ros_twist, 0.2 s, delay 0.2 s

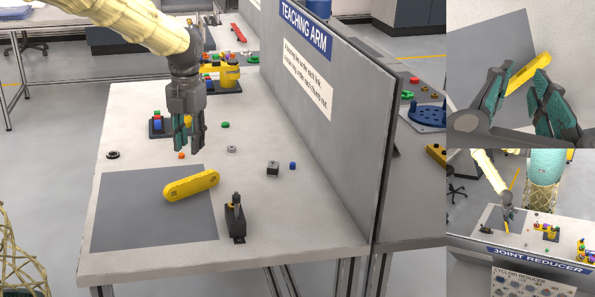R 729 -157 125, 0 0 -100, 86 -51 0, 33. Base. Camera 699 -1199 652, 9 88 -47, 99 -12 -2

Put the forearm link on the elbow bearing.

twist: {linear: {x: -0.021, y: -0.064, z: -0.088}, angular: {x: 0.03, y: 0.00, z: -1.04}}
gripper: {position: 0.033}
cmd_vel: {linear: {x: 0.000, y: 0.000}, angular: {z: 0.00}}
